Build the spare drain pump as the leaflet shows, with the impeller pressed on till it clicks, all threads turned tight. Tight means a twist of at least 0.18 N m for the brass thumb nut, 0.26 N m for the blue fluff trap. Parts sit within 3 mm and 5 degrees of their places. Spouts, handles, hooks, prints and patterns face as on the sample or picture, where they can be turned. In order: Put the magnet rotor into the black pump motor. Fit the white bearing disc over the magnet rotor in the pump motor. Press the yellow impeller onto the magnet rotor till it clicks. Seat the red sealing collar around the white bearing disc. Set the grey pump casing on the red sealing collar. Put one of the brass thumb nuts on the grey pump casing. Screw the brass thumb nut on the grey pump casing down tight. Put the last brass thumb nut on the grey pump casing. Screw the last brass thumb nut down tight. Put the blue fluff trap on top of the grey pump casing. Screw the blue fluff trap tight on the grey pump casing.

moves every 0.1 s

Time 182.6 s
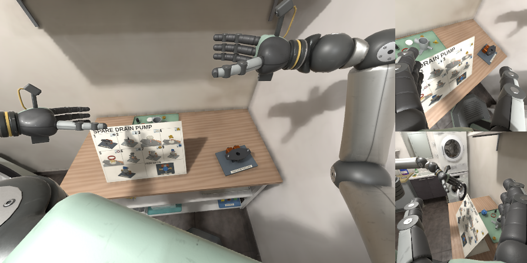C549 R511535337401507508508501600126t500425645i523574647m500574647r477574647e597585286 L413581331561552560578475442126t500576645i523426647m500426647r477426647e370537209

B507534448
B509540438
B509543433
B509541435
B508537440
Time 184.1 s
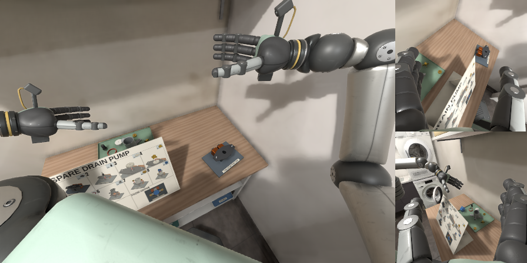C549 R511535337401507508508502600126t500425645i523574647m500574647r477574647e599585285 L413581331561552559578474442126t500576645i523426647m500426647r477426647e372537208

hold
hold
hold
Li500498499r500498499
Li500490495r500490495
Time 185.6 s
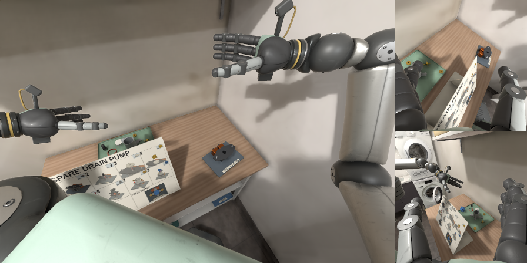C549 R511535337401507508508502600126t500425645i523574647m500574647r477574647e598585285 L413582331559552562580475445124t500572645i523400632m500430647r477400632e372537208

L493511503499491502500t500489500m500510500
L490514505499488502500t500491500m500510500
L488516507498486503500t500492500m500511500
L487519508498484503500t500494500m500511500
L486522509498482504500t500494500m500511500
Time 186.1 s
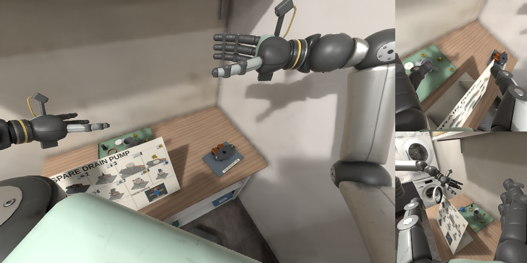C549 R511535337401507508508502600126t500425645i523574647m500574647r477574647e598585286 L406591335541557571591477465095t500559646i523401632m500447647r477401632e372538208

L486524510498481504500t500494499m500511500
L485524511497480504500t500493499m500511500
L484524511497480504500t500492499m500512500e488506520
L484525511498480504500t500491500m500512500
L483526512497480504500t500491500m500512500
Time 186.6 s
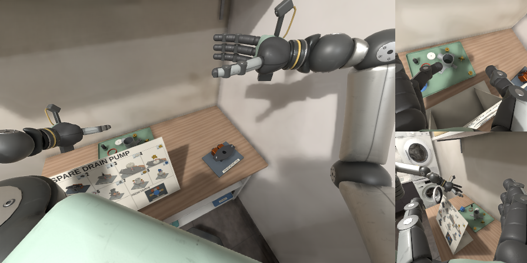C549 R511535337401507508508502600126t500425645i523574647m500574647r477574647e598585285 L397605342509562578599483501069t500550645i523401632m500463647r477401632e367540216

L483526512497480504500t500491500m500512500
L483526512497480504500t500491500m500512500
L483526512496480503500t500491500m500512500
L482527513496480503500t500490500m500506500
L481528514496480503500t500489500m500506500e490512559
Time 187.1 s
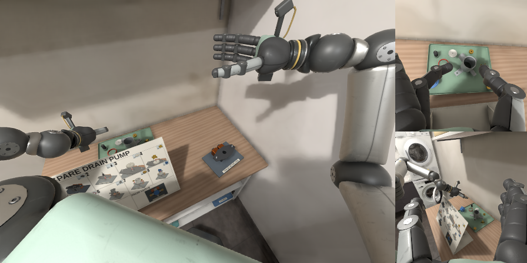C549 R511535337401507508508502600126t500425645i523574647m500574647r477574647e598585285 L386620349478567571592491538040t500538645i523401632m500479647r477401632e359542240

L481529514496480502500t500488500
L481528514496480502500t500488500
L481528514495480502500t500487500
L481528515495480501500t500496498i500497497m500508497r500497497
L481527514496481501500t500487495i500499499m500523490r500499499
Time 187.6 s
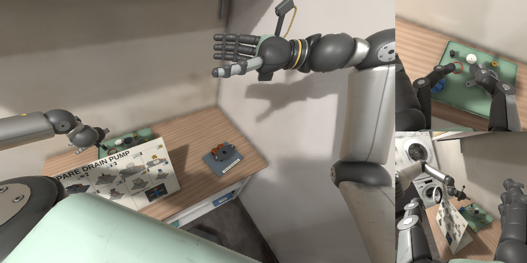C549 R511535337401507508508502600126t500425645i523574647m500574647r477574647e599585285 L376635356455570555575497566022t500523645i523401632m500483647r477401632e360550272

L482525513496482501500t500498500i500496497m500499500r500496497
L483524511496483501500t500497500m500499500
L483522511496484501500t500501502m500487505
L484518510496486501500
L486514510497488500500
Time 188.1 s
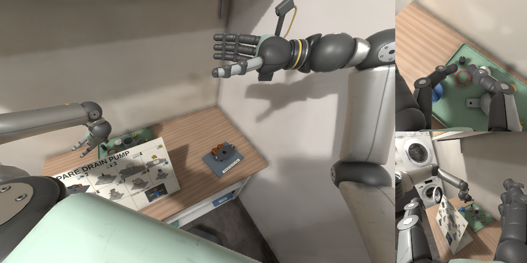C549 R511535336401507508508502600126t500425645i523574647m500574647r477574647e598585285 L365649363439573531549504587016t500519644i523398630m500485646r477398630e367559293

L489510508498491500500
L491507506499493500500
L493504504499495500500
L494503503499496500500
L496502502500497500500
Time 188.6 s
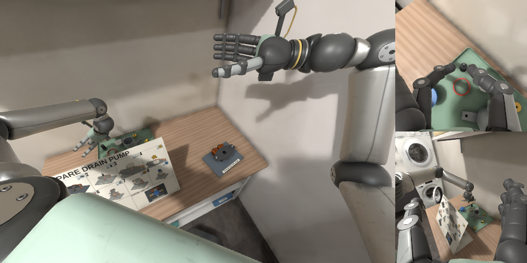C549 R511535336401507508508502600126t500425645i523574647m500574647r477574647e598585285 L360654367436574521537507592018t500519645i523397629m500483647r477397629e372562300

hold
hold
hold
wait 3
L501498498
L501497497
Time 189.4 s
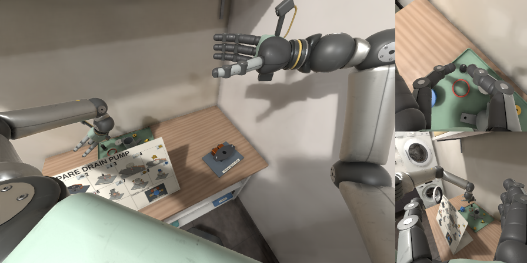C549 R511535336401507508508502600126t500425645i523574647m500574647r477574647e598585285 L359654367435574520536506593018t500519645i523397629m500483647r477397629e372562300

hold
hold
L500499500
L496500504
L492503507
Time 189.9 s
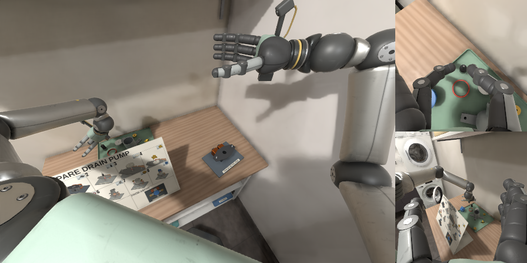C549 R511535336401507508508502600126t500425645i523574647m500574647r477574647e598585285 L359654368435574520536506593018t500519645i523397629m500483647r477397629e372562300

L494512505
L498521502
L500522500
L500519499
L501514498
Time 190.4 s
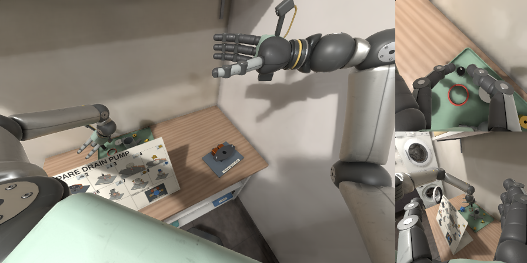C549 R511535336401507508508502600126t500425645i523574647m500574647r477574647e598585285 L357664370435574520536506593018t500519645i523397629m500483647r477397629e374566303

L501509498
hold
hold
hold
L500500498
L499502498
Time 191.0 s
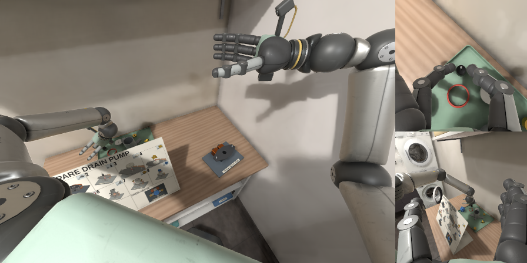C549 R511535336401507508508502600126t500425645i523574647m500574647r477574647e598585285 L357667370435574520536506593018t500519645i523397629m500483647r477397629e375567303

hold
hold
hold
Lt500497500m500504500
Lt500496500m500505500
Lt500496500m500506500
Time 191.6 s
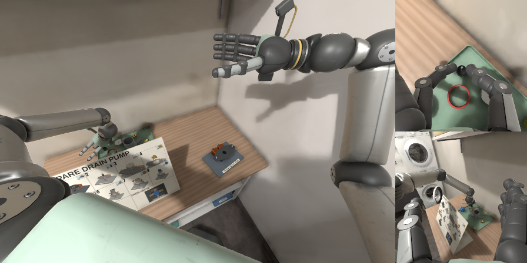C549 R511535336401507508508502600126t500425645i523574647m500574647r477574647e598585285 L356668370435574520536506593012t500516645i523397629m500487647r477397629e375567303

Lt500496500m500506500
Lt500496500m500506500
Lt500496500m500506499
L501499499t500496500m500505499
Lt500496500m500504500
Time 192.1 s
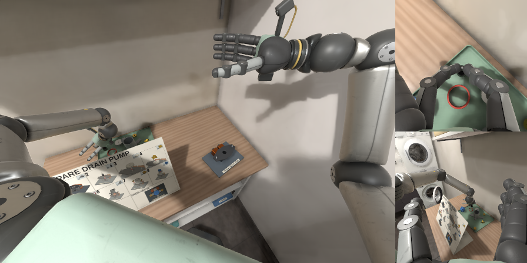C549 R511535336401507508508502600126t500425645i523574647m500574647r477574647e598585285 L356668370435574520536506593002t500512645i523397629m500493647r477397629e375567303

Lt500498499i500501501m500504498r500501501
Lt500497498i500504504m500507496r500504504
Li500506505m500507496r500506505
Lt500495498i500506505m500508497r500506505
Li500504503m500507498r500504503
